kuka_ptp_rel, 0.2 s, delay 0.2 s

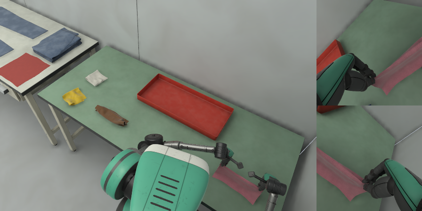R joints 21 30 1 117 32 -97 9, 485 -286 113, -10 0 -99, 99 8 -10, 0, tips 16 40 124, 25 49 125, 6 49 125, -10 43 56, -22 42 51. L joints 64 10 -64 96 31 -95 61, 489 -76 112, -13 -1 -99, -99 11 13, 0, tips 16 -41 125, 24 -52 126, 6 -49 124, -10 -43 56, -22 -42 51. Torso joints 254. Base. Camera -221 -143 1274, 53 38 -76, 61 -79 3

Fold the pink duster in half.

R: PTP_REL {A1 1.66, A2 -0.34, A3 -1.05, A4 -3.04, A5 -0.17, A6 0.70, A7 -0.63}
L: PTP_REL {A1 0.25, A2 -0.74, A3 0.16, A4 -2.91, A5 0.31, A6 1.42, A7 -1.32}
